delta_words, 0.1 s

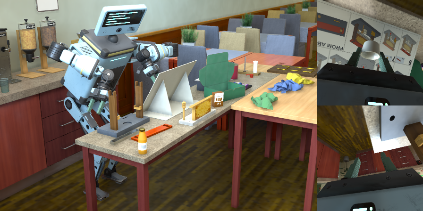R -360 685 2054, -34 80 -50, 82 -1 -57, 60. L -4 642 2463, 49 82 -27, 50 -1 87, 50. Base. Camera 791, 0 31 95, 100 1 0

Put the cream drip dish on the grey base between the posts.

R left 1 tipaway 0 L left 1 up 1 tipaway 0 close 2 B501479493
